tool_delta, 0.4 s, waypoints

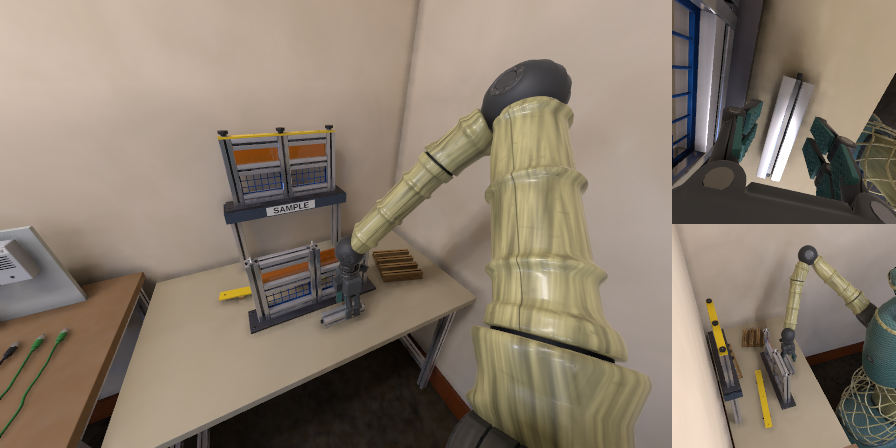R 40 624 527, 0 100 1, 40 1 -92, 64. Base. Head -31 30. Camera 679, 0 50 87, 100 0 0

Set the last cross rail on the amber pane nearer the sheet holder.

R501500530500500500500 B500500500
